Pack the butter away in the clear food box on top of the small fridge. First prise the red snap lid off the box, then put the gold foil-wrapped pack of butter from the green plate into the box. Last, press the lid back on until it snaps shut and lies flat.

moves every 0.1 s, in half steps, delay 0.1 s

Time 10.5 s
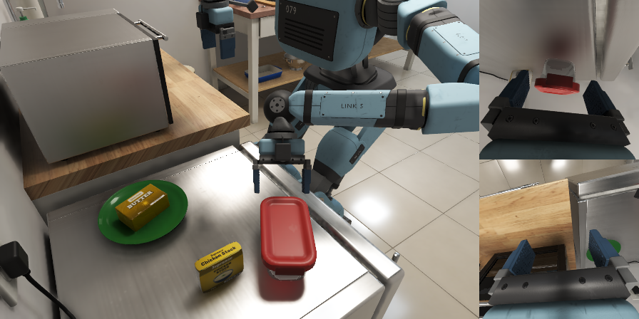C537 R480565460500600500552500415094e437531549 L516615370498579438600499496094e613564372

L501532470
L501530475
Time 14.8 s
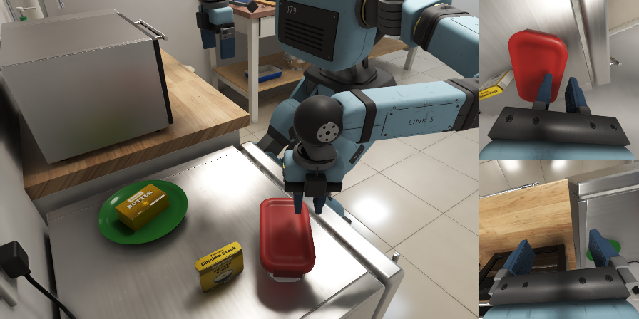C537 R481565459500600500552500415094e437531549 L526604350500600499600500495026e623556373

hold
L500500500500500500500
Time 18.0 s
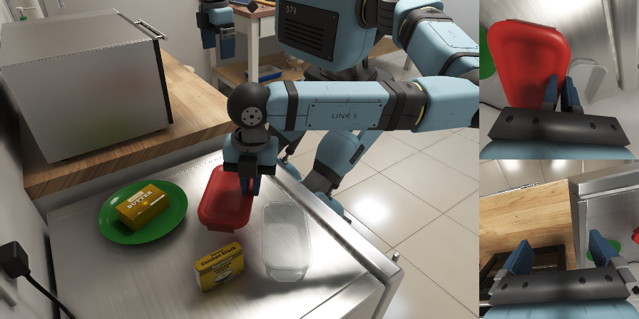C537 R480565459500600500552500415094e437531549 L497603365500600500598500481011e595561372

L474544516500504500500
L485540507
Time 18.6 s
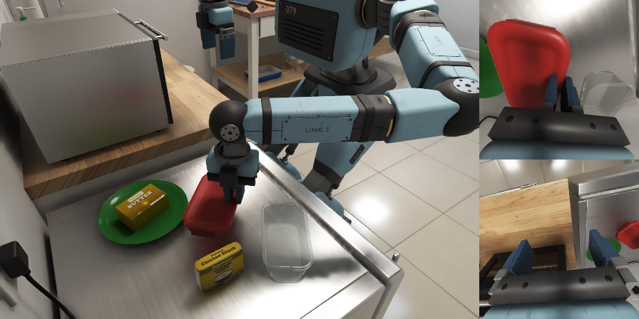C537 R480565459500600500552500415094e437531549 L491613368501600500598499478011e591565373

hold
L500510500501502502500
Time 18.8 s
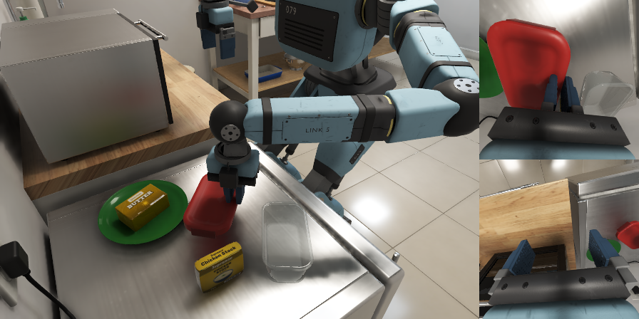C537 R480565460500600500552500415094e437531549 L492613368501600500598499478011e591565373

L500522500
L500538500
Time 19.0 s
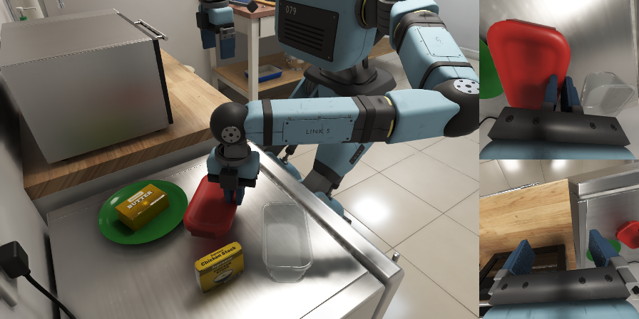C537 R481565460500600500552500415094e437531549 L492615368500600500597500477011e591566373

L498546501499500502500
L498538501
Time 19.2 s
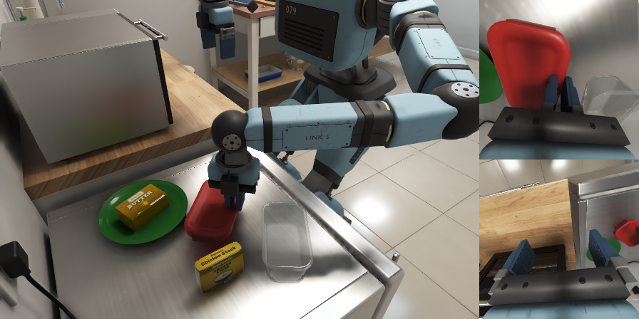C537 R480565459500600500552500415094e437531549 L491620368499600500597501477011e591568374

L501524502500500500510
L504510501500500500509e502496499
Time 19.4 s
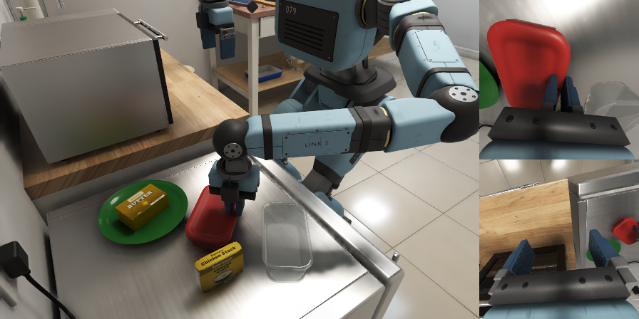C537 R480565459500600500552500415094e437531549 L491623368499600500597501477011e592569374

L506500498
hold
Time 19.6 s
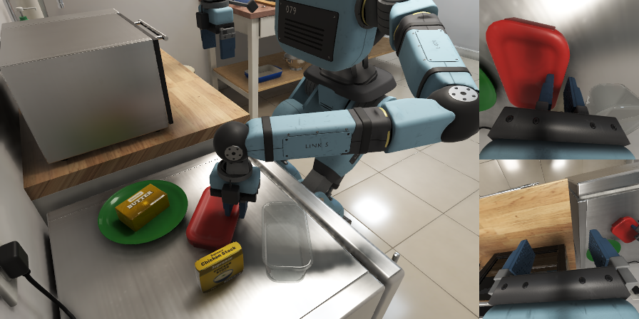C537 R480565459500600500552500415094e437531549 L492623368499600500597501477020e592569374

L502502499
hold
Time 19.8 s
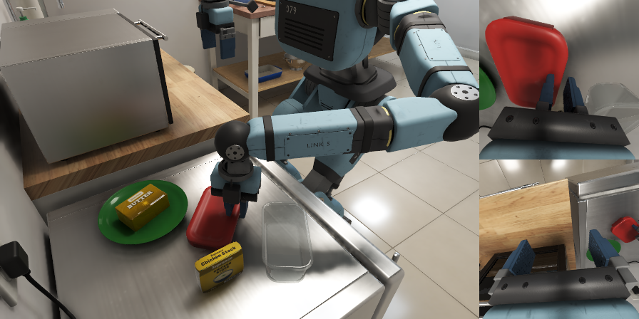C537 R481565459500600500552500415094e437531549 L492623368499600500597501477020e592568374

L500500500
hold
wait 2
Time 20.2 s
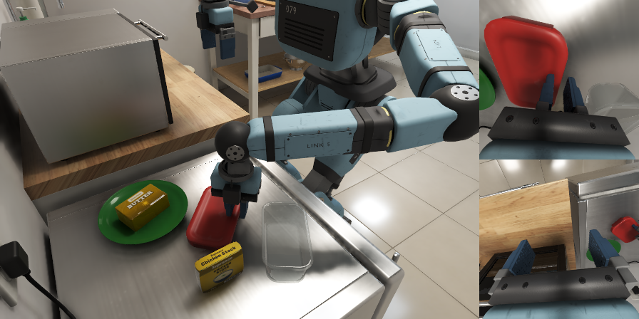C537 R481565460500600500552500415094e437531549 L492623367499600500597501477020e592568374

L500478500500502500500
L500454500498504501500
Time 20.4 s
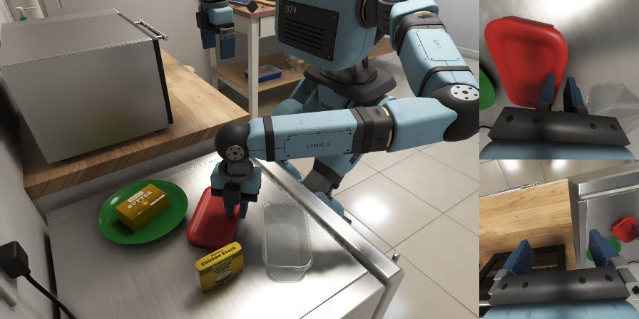C537 R480565459500600500552500415094e437531549 L492623368499600500597501477020e592568374

L492432502496504501500
L481422506497506503509
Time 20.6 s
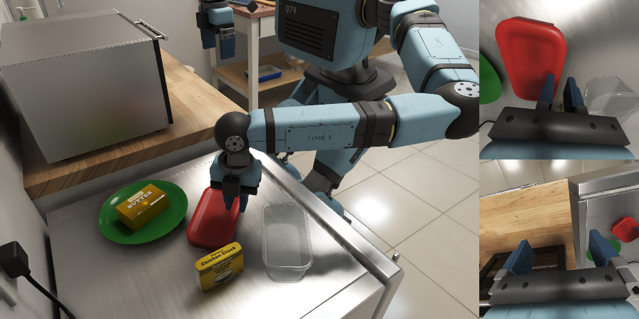C537 R481565459500600500552500415094e437531549 L492614368498600498597501475020e592565373

L458436513493514504500
L436462522487520506519
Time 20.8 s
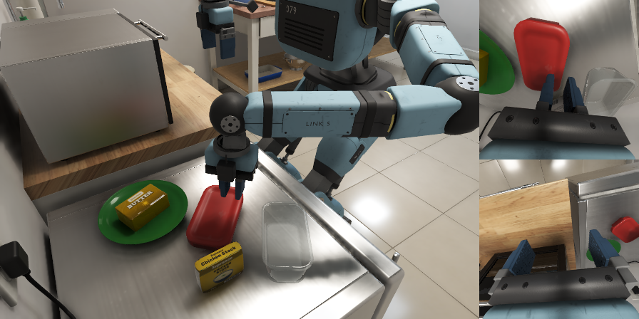C537 R481565460500600500552500415094e437531549 L487606369496600496595502470028e589563373

L415484528484524509500e434492510
L403496532484526509520e423494515
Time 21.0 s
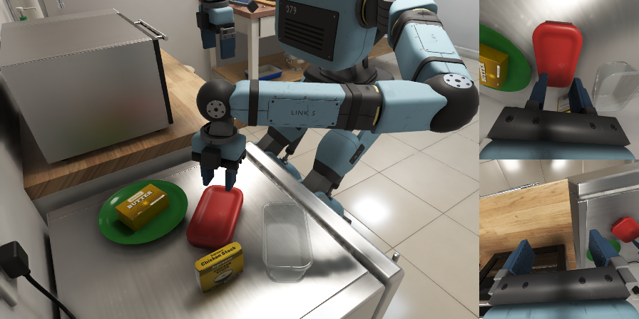C537 R481565459500600500552500415094e437531549 L481605371494600492593503464039e586563374

L398500535483526507500
L397500534481526508520
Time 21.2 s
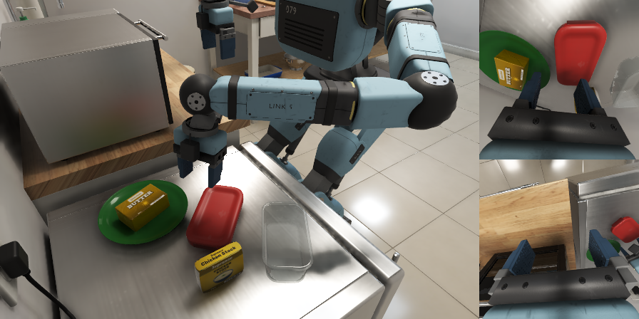C537 R481565459500600500552500415094e437531549 L467604376489598486588503452059e572562377

L401500532481524508500
L411500529483522507508
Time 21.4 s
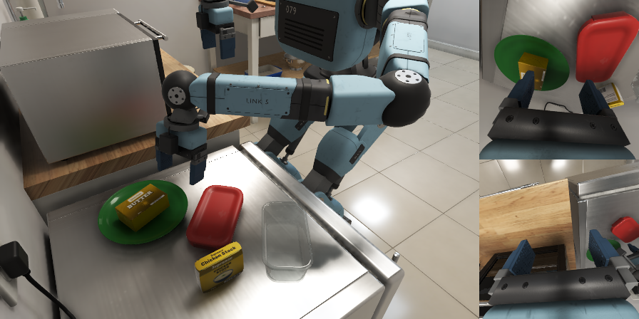C537 R480565459500600500552500415094e437531549 L456604380484597480583502444079e563563380

L434500522487518506500
L459500515490510503500
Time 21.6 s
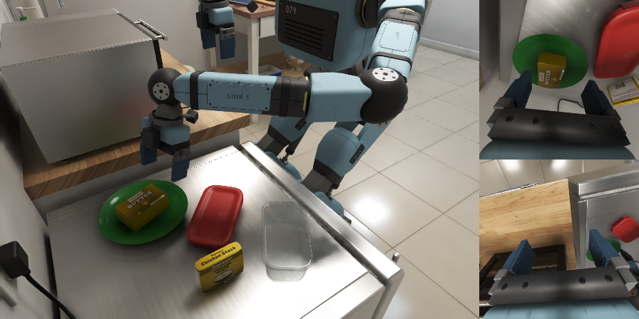C537 R480565460500600500552500415094e437531549 L449604383481595477579501438086e557563383

L481500506494504502500
hold
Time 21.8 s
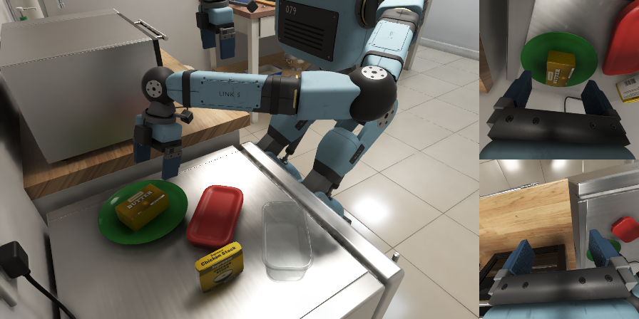C537 R480565460500600500552500415094e437531549 L446604384480595475578500437086e555562384

L500502500
hold
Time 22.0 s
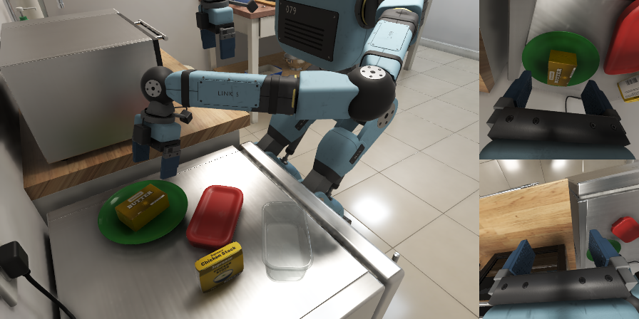C537 R480565460500600500552500415094e437531549 L446604384480595475578500437086e555562384

hold
L500500500
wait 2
L498512492e498498501
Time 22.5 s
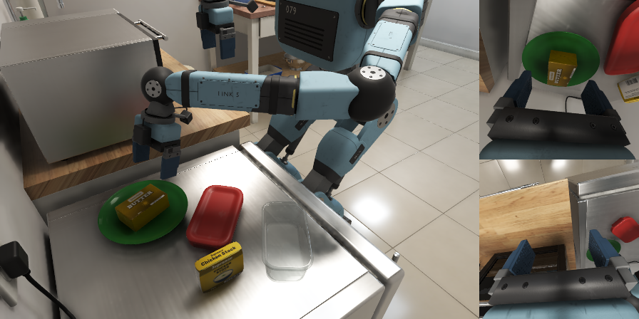C537 R481565459500600500552500415094e437531549 L446604384480595475578500437086e555563384

L495528485e499506502
L492544480502498499500e492514507
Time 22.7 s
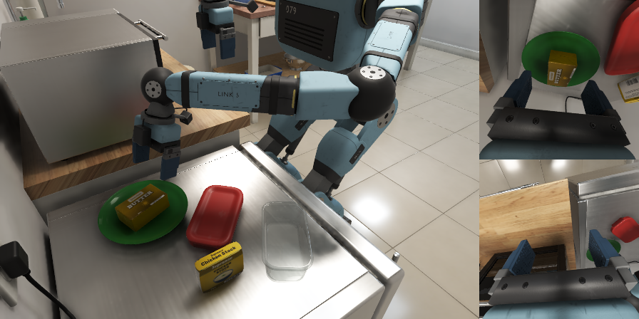C537 R481565460500600500552500415094e437531549 L446605383480595475578500437086e555562384

L489554478
L490548480500498500500
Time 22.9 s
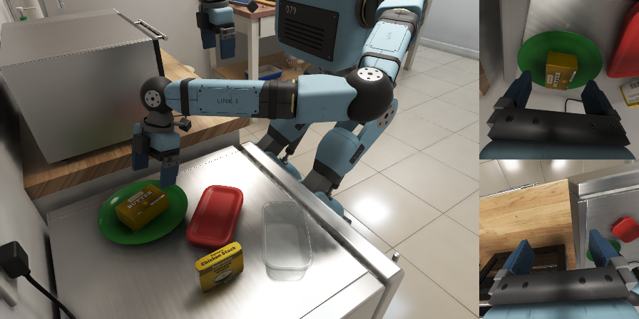C537 R481565460500600500552500415094e437531549 L445610381480595475578500437086e554564385

L494536487
L496524493
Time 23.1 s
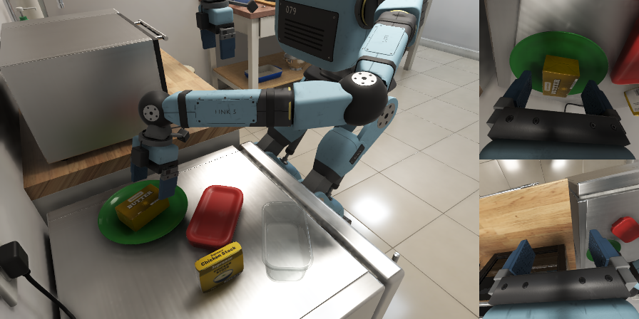C537 R480565459500600500552500415094e437531549 L444616378481595476578500438086e553566386

L497514497
L499506498
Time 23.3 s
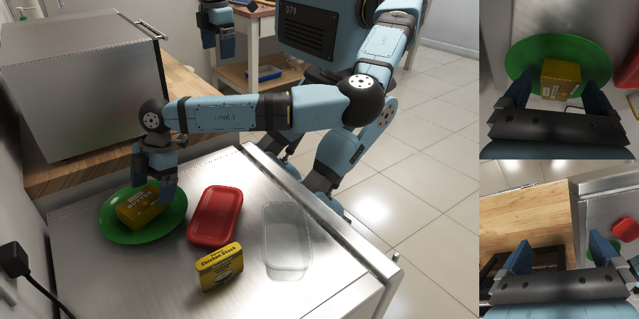C537 R481565459500600500552500415094e437531549 L443619378480595475579500438086e552568387

hold
L500500500500500500464
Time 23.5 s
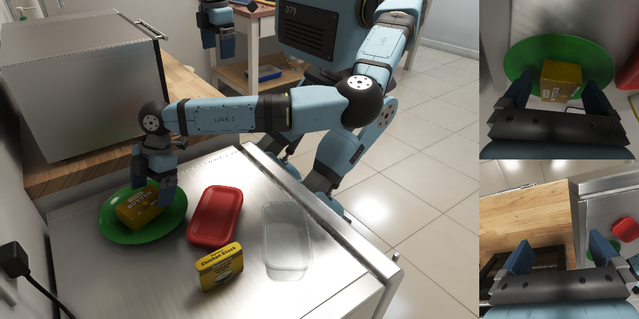C537 R480565459500600500552500415094e437531549 L443619378480595475579500438086e552568387

hold
hold
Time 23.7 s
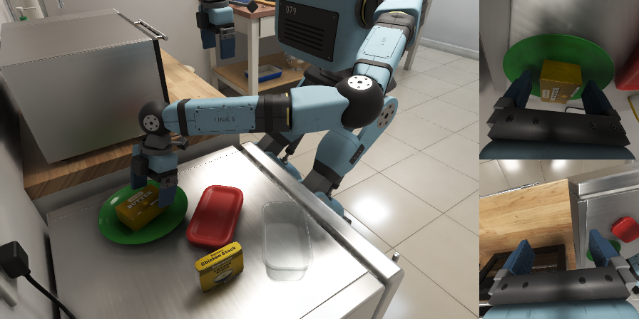C537 R481565459500600500552500415094e437531549 L443619378480595475579500438076e552568387

hold
hold
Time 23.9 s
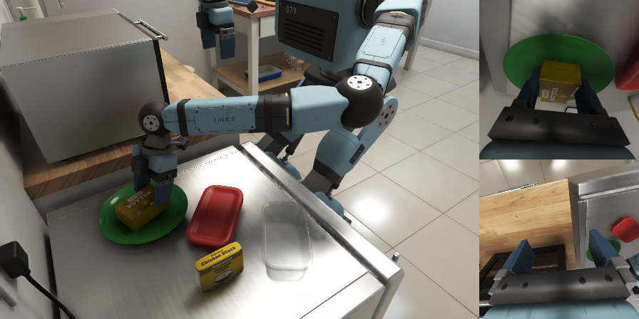C537 R480565459500600500552500415094e437531549 L443620378480595475579500438061e552568387

hold
L500490500
L500476500
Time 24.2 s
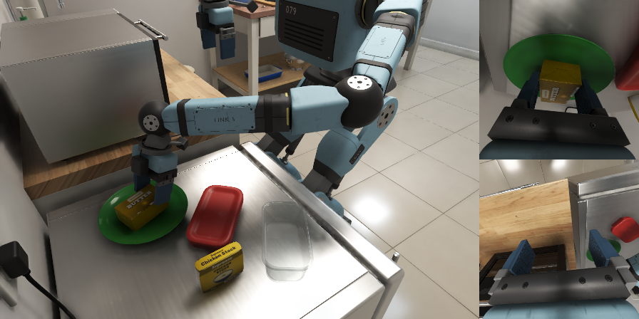C537 R480565459500600500552500415094e437531549 L443619378481595475579500438061e552568387

L499452498500498500500
L502432499
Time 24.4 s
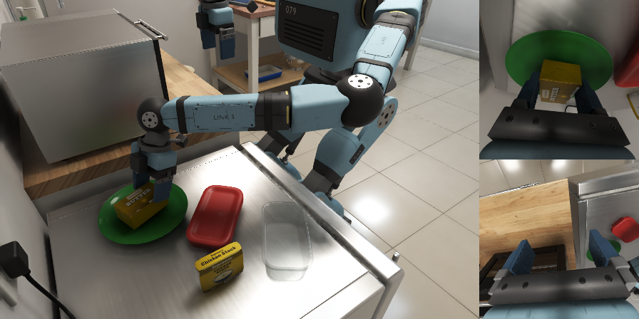C537 R480565459500600500552500415094e437531549 L443616377481595476579500438061e552567387

L508418498502496501500e507460488
L517416495504492501500
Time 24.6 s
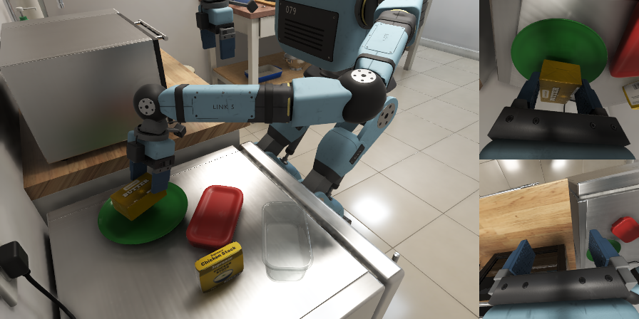C537 R480565459500600500552500415094e437531549 L443608377481595476579500439061e552565386

L536428489506488500500
L555448481510484497500
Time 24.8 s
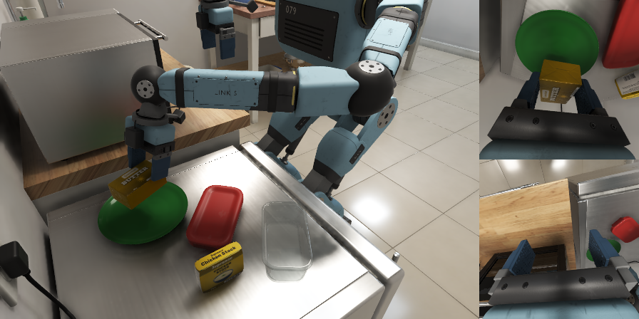C537 R480565460500600500552500415094e437531549 L447598376482596478582502443061e556559383

L573470471510482497500
L589486469512480498500
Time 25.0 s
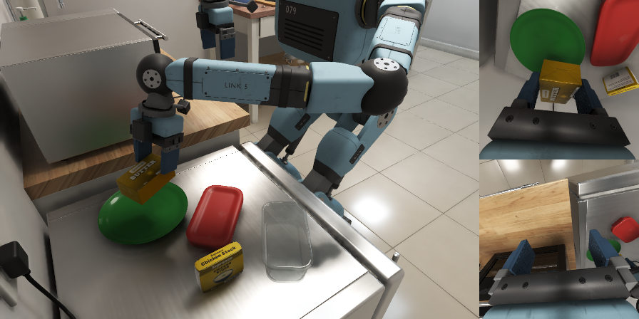C537 R480565459500600500552500415094e437531549 L453594374484597480585503448061e558558382

L598496466512478498500e589500469
L601498463511478496500e590496472
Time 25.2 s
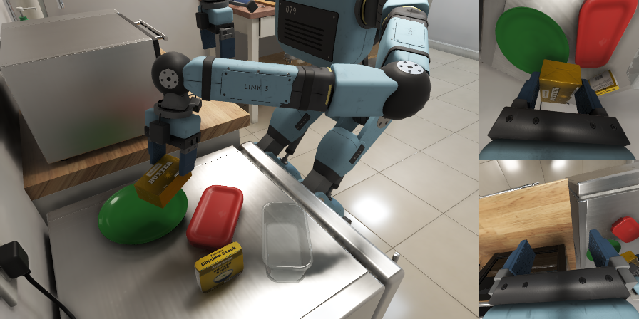C537 R480565459500600500552500415094e437531549 L465593369487598484590505457061e571558376

L604500464511478496500e591498476
L604502464511478496500e590498481
